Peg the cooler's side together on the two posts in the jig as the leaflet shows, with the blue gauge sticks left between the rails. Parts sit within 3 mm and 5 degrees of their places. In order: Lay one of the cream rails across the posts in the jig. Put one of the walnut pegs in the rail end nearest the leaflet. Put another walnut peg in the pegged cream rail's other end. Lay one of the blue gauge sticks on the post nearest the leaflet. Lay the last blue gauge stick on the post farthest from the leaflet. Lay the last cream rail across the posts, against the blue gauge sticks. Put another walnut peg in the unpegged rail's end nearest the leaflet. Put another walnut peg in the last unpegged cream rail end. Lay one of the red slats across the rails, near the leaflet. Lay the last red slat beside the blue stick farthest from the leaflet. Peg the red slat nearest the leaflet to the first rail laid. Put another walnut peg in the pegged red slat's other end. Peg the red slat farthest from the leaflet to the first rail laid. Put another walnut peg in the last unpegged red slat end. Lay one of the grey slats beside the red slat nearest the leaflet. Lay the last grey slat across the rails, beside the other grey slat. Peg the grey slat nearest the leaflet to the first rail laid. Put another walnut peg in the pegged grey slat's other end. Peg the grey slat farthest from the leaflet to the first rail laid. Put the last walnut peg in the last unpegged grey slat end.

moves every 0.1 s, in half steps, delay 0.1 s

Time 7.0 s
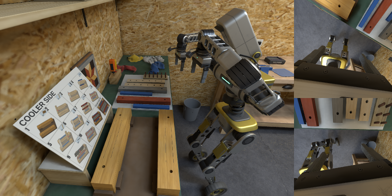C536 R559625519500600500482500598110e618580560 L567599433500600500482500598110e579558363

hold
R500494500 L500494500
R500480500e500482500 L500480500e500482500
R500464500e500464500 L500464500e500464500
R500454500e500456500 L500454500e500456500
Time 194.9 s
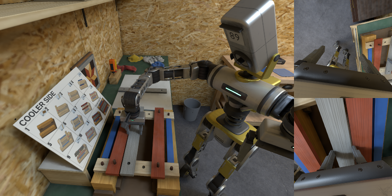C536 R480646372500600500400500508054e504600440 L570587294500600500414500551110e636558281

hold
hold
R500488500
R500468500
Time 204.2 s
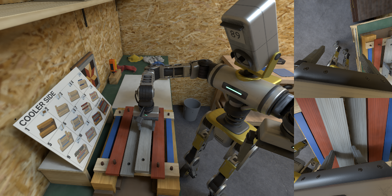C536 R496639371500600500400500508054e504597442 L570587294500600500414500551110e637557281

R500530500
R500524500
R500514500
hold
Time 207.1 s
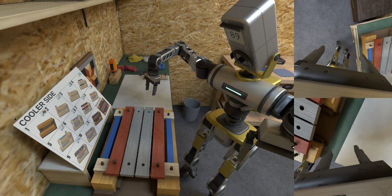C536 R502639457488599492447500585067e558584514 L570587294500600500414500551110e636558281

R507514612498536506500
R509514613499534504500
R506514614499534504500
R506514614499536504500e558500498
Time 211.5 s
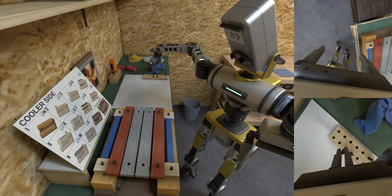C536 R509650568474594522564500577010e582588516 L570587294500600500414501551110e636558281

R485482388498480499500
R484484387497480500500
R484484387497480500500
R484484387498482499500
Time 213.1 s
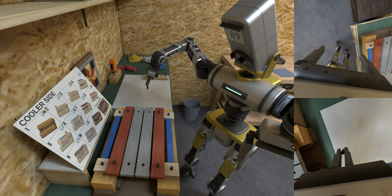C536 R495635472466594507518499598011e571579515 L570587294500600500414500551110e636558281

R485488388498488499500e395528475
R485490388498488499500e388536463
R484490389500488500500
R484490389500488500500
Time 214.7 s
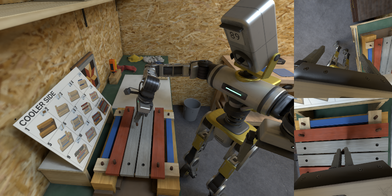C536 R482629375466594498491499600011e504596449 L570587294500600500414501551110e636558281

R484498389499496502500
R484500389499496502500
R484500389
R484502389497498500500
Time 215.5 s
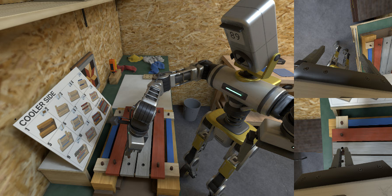C536 R477628332466594497488499599011e514591404 L570587294500600500414500551110e636558281

hold
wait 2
R500500500
R500502500
R499510502
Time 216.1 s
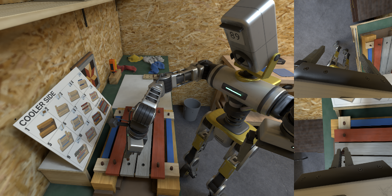C536 R476629331466594496487500599011e516591401 L570587294500600500414500551110e636558281

R499520502
R499528502
R500532500
R500532500e498512506
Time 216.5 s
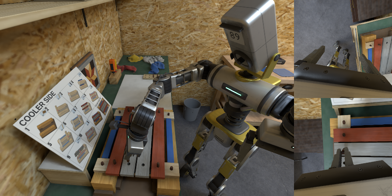C536 R476632331466594496487500599011e516593402 L570587294500600500414500551110e636558281

R500530500e498506503
R500526500e499510504
R503524500
R501522498
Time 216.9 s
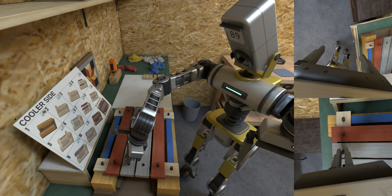C536 R476639331466594496487500599011e515595403 L570587294500600500414500551110e636557281

R501520498
R501518498
R500516500
hold
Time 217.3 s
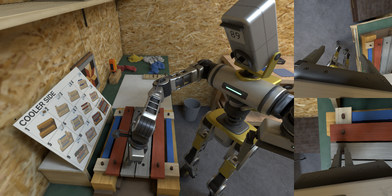C536 R476643331466594496487500599011e515598403 L570587294500600500414500551110e636557281

hold
hold
R500502500500500500515
R500500500
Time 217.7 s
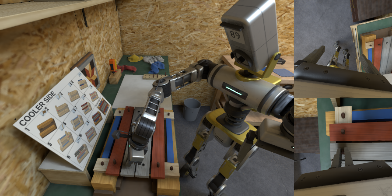C536 R476644331466594496487500599011e515598403 L570587294500600500414500551110e636557281

hold
hold
R500496500
R500478500
R501458506
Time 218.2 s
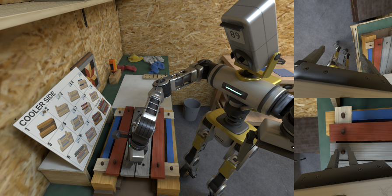C536 R476644331466594496487500599026e515598403 L570587294500600500414500551110e636557281

R507448535500502497500
R512452568500504497500
R513472594500506497500
R518492607501508498500e462506603
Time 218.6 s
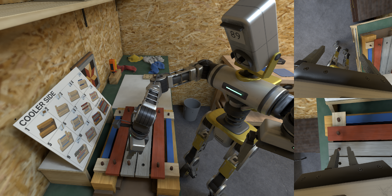C536 R478634338466594496489500599026e511595410 L570587294500600500414500551110e636557281

R519502613502508497500
R521504614501508496500
R521506614501508496500
R520506611502508497500
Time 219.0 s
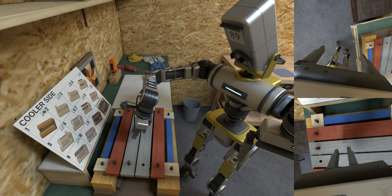C536 R481633359467594497493501600026e504598433 L570587294500600500414500551110e636558281

R520506611502510497500
R520504611501510496500
R521506614501508496500
R521508614501508496500
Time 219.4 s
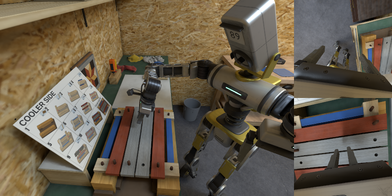C536 R486634386469595499500501600026e505600456 L570587294500600500414500551110e636558281

R520508611501508496500e540490608
R520508611502508497500e548482604
R520508611502508497500
R520508611501508496500
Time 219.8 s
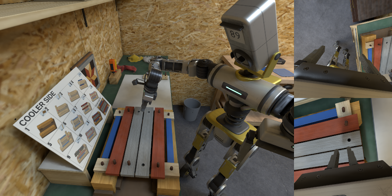C536 R491635410471596501506500600026e514598479 L570587294500600500414500551110e636557281

R520508611500508497500
R520510611500508497500
R520508609501508496500
R520508609501508496500
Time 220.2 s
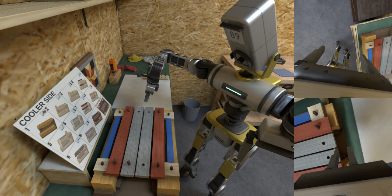C536 R495637434473596503512501599026e532592501 L570587294500600500414500551110e636558281

R520510611500508497500
R520512611501508498500
R520512609501508498500e609470530
R520512609500508497500e605478520
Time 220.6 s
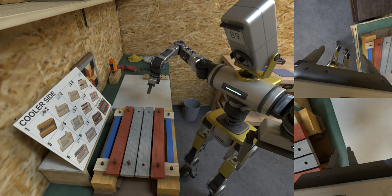C536 R500639458475597504518500598026e557582513 L570587294500600500414500551110e636558281

R518512610500508497500e596480511
R520514611500508497500e585484503
R520514609500508497500e573490499
R520516609501508498500
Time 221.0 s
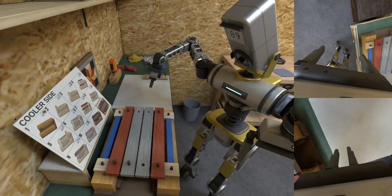C536 R504642481477597505523501597026e578578515 L570587294500600500414500551110e636557281

R520516609501508498500
R520516609500508497500
R520516609500508497500
R520518609501508498500e521514498
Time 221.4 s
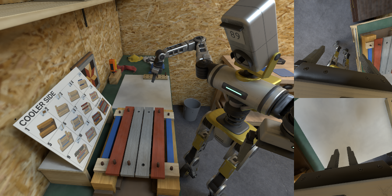C536 R508645502479597506528500596026e590577514 L570587294500600500414500551110e636557281

R520520609501508498500
R518520607500508497500
R520520609500508497500
R518522607501506498500
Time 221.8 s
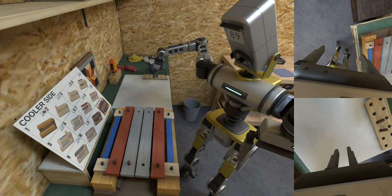C536 R513650528481598506535501594026e593580514 L570587294500600500414500551110e636558281

R518522607501506498500
R519524606500508497500
R519524606500508497500
R517522602501508498500
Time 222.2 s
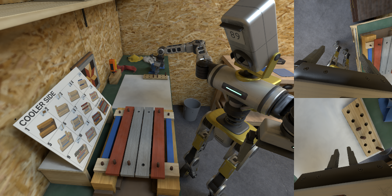C536 R517655552483598507539501592026e589584516 L570587294500600500414500551110e636558281

R514518582501506498500
R509512559501504498500
R503506530
hold
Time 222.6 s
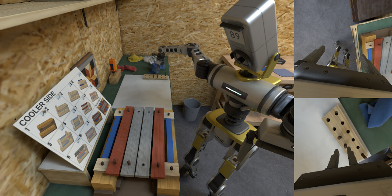C536 R521658570484599507543501590026e580590517 L570587294500600500414500551110e636558281

hold
R500500500
R500504500
R500522500
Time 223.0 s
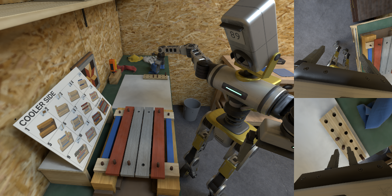C536 R521659571484599507544500590026e579591517 L570587294500600500414500551110e636558281

R498540499
R498548499
R498542499
R500524500
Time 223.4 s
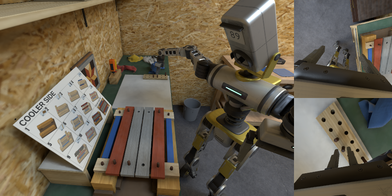C536 R521666571484599507544500590026e578594517 L570587294500600500414500551110e636558281

R500508500
hold
hold
R502500501500500500474
hold
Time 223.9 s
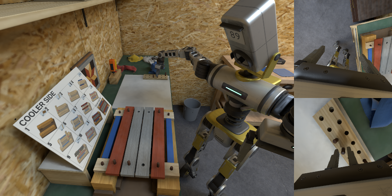C536 R520669571484598508544500590026e578596516 L570587294500600500414500551110e636557281

hold
hold
R500488500
R500468500
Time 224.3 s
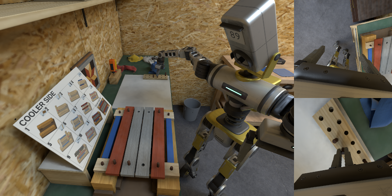C536 R521669571484598508544500590011e578596516 L570587294500600500414500551110e636557281

R497444490
R495422476
R488422452
R482442423
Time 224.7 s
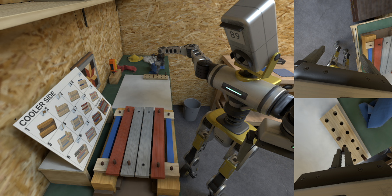C536 R520658568484598508544500590010e581590517 L570587294500600500414501551110e636557281

R476464403
R477474396
R475478395
R475480395
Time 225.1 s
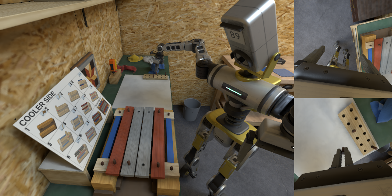C536 R516649552485598508544499590010e589581515 L570587294500600500414501551110e636557281

R475480395497498500500
R475480395
R475480395e490492500
R476480393
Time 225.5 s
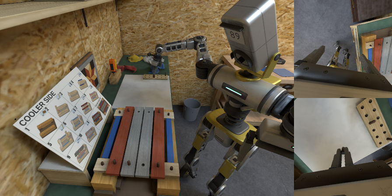C536 R510643527484598508543500590010e589576514 L570587294500600500414501551110e636557281

R475480395500498500500
R475482395
R475482395
R475482395
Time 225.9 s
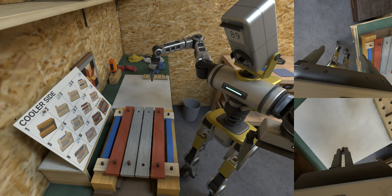C536 R505639504484598508542499591010e583574514 L570587294500600500414500551110e636557281

R475482395
R475484395
R475484395e419526495
R475484395498498499500
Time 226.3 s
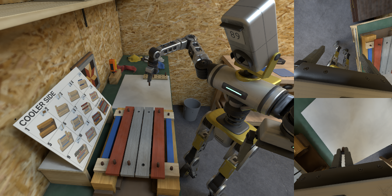C536 R499635481484598508542500591010e570575514 L570587294500600500414500551110e636557281

R475484395
R475486395
R475488395
R475490395
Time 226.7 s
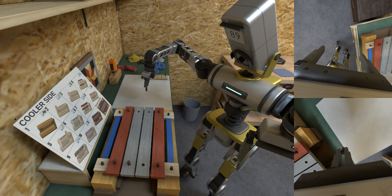C536 R494631459485599507541500591010e548583510 L570587294500600500414500551110e636557281

R475490395
R474490394499498502500
R475494392
R476498393e425528403
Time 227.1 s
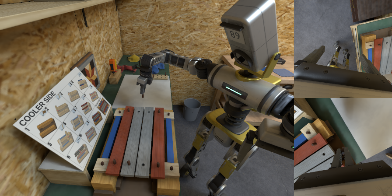C536 R488629436485599507541500591010e526596495 L570587294500600500414501551110e636557281

R480500409e445502420
R485498429e464490444
R491500459e480488466
R496500482500498500500
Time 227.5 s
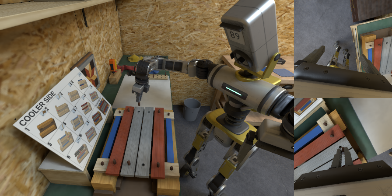C536 R484629416484599507541500591010e513598478 L570587294500600500414500551110e636558281

hold
hold
hold
R499510502
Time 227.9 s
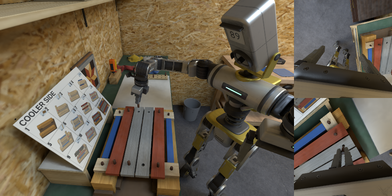C536 R483629414484599507540500592010e512597476 L570587294500600500414500551110e636557281

R499522502
R500530500
R500534500
R500532500
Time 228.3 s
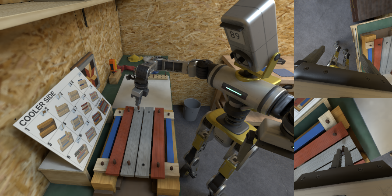C536 R483634414484599507540500592010e512599476 L570587294500600500414500551110e636558281

R500528500
R500526500
R500524500
R500522500
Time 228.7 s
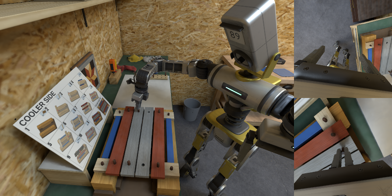C536 R483640414484599507540500592010e513601477 L570587294500600500414500551110e636558281

R502520501
R500516500
R500514500
R500508500
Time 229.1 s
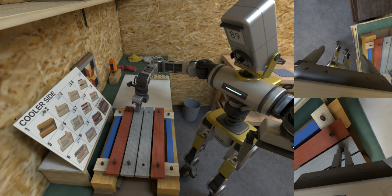C536 R483644414484599507540500592010e514602478 L570587294500600500414500551110e636558281

hold
hold
R500500500500500500516
hold
hold
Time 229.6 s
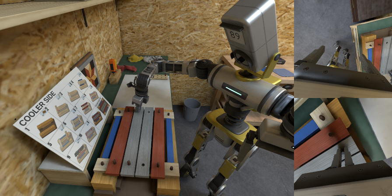C536 R483644414484599507540500592016e514602478 L570587294500600500414500551110e636558281

hold
R500488500
R500466500
R503452520
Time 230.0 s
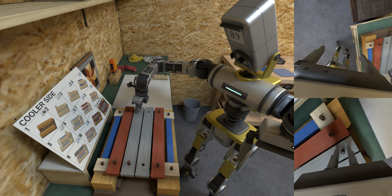C536 R483644414484599507540500592026e514602478 L570587294500600500414500551110e636558281

R508450553
R515462585502500501500
R517484602
R520502609500500503500
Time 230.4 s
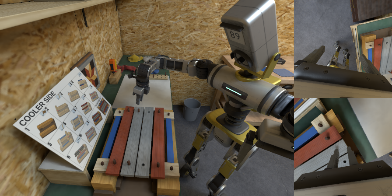C536 R485634424484598507540500592026e518598486 L570587294500600500414500551110e636558281

R518508610
R517510612
R518512610502500501500
R518514610e603460553
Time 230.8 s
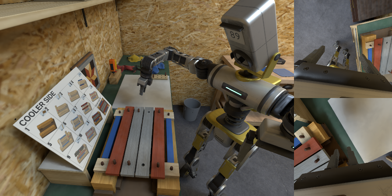C536 R489635448482598507540500592026e538589504 L570587294500600500414500551110e636558281

R518514610
R518516610502500501500
R518518610
R518518610
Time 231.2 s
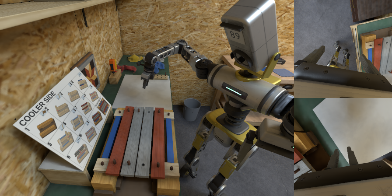C536 R493638472481598508540500592026e559581513 L570587294500600500414500551110e636557281

R518518610500500503500
R518518610
R520518609e553500502
R518520610502498501500
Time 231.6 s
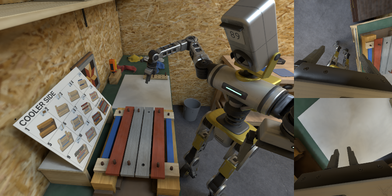C536 R497642496480598508540501592026e576576515 L570587294500600500414500551110e636557281

R517522609
R518522607502500501500
R518522607
R518524610502500501500
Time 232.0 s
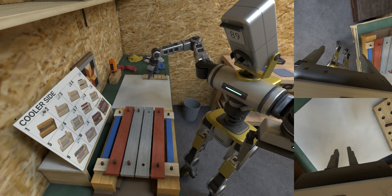C536 R501647519479597508539501592026e583578515 L570587294500600500414500551110e636558281

R517524609
R518524607503500502500e499530504
R518524607
R518524607502500501500
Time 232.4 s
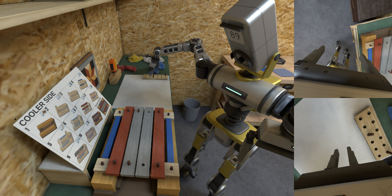C536 R506652543478597509539500592026e584582516 L570587294500600500414500551110e636558281

R518524607502498501500
R516520593
R511516573502500501500
R505510544
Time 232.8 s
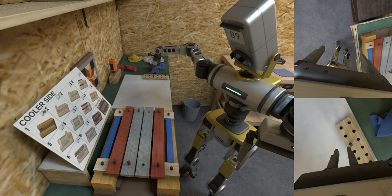C536 R510657566477597509538500592026e578590517 L570587294500600500414500551110e636558281

R501504518502500501500
hold
hold
hold
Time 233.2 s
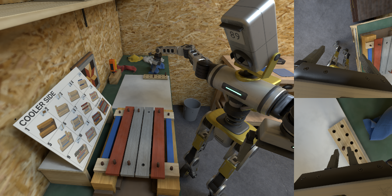C536 R511659571476597510538500592026e575592517 L570587294500600500414500551110e636558281

R498522499500500500497
R498544499
R498550499
R498542499
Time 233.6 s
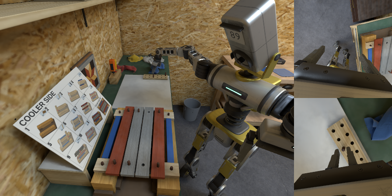C536 R511663571476597510538500592023e574594516 L570587294500600500414500551110e636558281

R500524500
hold
hold
hold
